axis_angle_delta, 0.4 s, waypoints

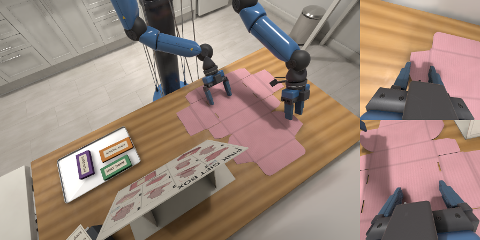R 460 31 21, 71 0 -70, 0 -100 0, 94. L 710 224 55, 55 -7 -83, -3 -100 7, 47. Base. Camera 812 -343 692, -45 19 -87, 49 87 -6

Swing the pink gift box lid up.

right position: 0.0 -0.1 -1.5; rotation: 0.04 0.98 0.20 1.9; gripper: 9.4
left position: 0.2 1.3 -3.2; rotation: -0.49 0.27 0.83 1.0
base: 0.0 0.0 0.1
